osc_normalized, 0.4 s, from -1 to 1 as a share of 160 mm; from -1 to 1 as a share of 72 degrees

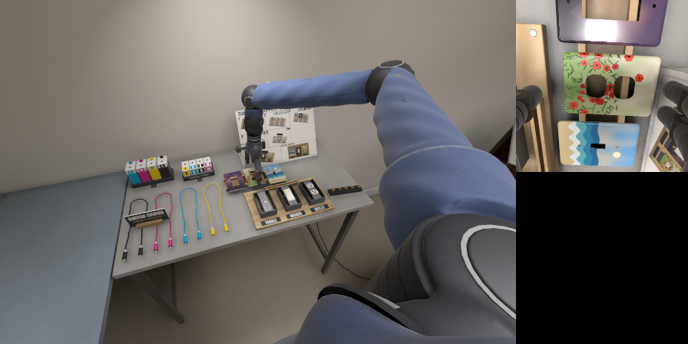R 785 -440 932, 0 0 -100, 96 -27 0, 129, tips 0 -76 177, 15 75 178, -15 75 178. Base. Head -32 43. Camera 128 -52 1638, 62 -38 -69, -53 -85 0

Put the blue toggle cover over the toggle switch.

[0.039, -0.014, -0.163, 0.001, 0.001, 0.005, -0.71, 0.000, 0.000, 0.000, 0.000, 0.000, 0.000, 0.000, 0.000, 0.000, 0.000, 0.000, 0.000, 0.000, 0.000]
